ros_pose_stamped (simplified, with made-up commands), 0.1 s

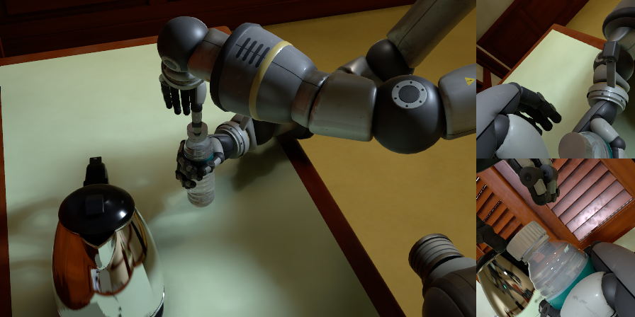R 680 -105 91, 27 96 -1, 96 -27 13, 0, tips 16 31 99, 18 46 100, 4 36 100, -11 45 101, -21 51 91. L 671 -141 168, 0 0 -100, 11 99 0, 49, tips 13 -8 104, 18 -70 105, 3 -70 105, -11 -70 102, -23 -72 92. Camera 864 897 818, -20 -80 -57, -96 26 -3
right_pose: {position: {x: 0.6804, y: -0.1047, z: 0.0908}, orientation: {x: -0.537, y: -0.465, z: -0.587, w: 0.389}}
right_gripper: {position: 0.0000}
right_thumb: {thumb_x: 0.0158, thumb_y: 0.0311, thumb_z: 0.0993}
right_index: {index_x: 0.0176, index_y: 0.0455, index_z: 0.1001}
right_middle: {middle_x: 0.0044, middle_y: 0.0358, middle_z: 0.1000}
right_ring: {ring_x: -0.0105, ring_y: 0.0445, ring_z: 0.1005}
right_little: {little_x: -0.0213, little_y: 0.0511, little_z: 0.0912}
left_pose: {position: {x: 0.6714, y: -0.1415, z: 0.1685}, orientation: {x: -0.053, y: -0.999, z: -0.001, w: 0.002}}
left_gripper: {position: 0.0492}
left_thumb: {thumb_x: 0.0130, thumb_y: -0.0083, thumb_z: 0.1041}
left_index: {index_x: 0.0179, index_y: -0.0701, index_z: 0.1052}
left_middle: {middle_x: 0.0035, middle_y: -0.0702, middle_z: 0.1049}
left_ring: {ring_x: -0.0107, ring_y: -0.0702, ring_z: 0.1025}
left_little: {little_x: -0.0231, little_y: -0.0723, little_z: 0.0918}

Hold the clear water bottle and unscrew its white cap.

right_pose: {position: {x: 0.6804, y: -0.1045, z: 0.0908}, orientation: {x: -0.538, y: -0.465, z: -0.586, w: 0.388}}
right_thumb: {thumb_x: 0.0177, thumb_y: 0.0579, thumb_z: 0.0860}
right_index: {index_x: 0.0170, index_y: 0.0359, index_z: 0.0965}
right_middle: {middle_x: 0.0038, middle_y: 0.0336, middle_z: 0.0993}
right_ring: {ring_x: -0.0105, ring_y: 0.0443, ring_z: 0.1004}
right_little: {little_x: -0.0207, little_y: 0.0491, little_z: 0.0908}
left_pose: {position: {x: 0.6711, y: -0.1415, z: 0.1680}, orientation: {x: -0.052, y: -0.999, z: -0.002, w: 0.002}}
left_gripper: {position: 0.0499}
left_thumb: {thumb_x: 0.0128, thumb_y: -0.0083, thumb_z: 0.1041}
left_index: {index_x: 0.0179, index_y: -0.0702, index_z: 0.1052}
left_middle: {middle_x: 0.0035, middle_y: -0.0710, middle_z: 0.1047}
left_ring: {ring_x: -0.0107, ring_y: -0.0702, ring_z: 0.1024}
left_little: {little_x: -0.0231, little_y: -0.0728, little_z: 0.0922}
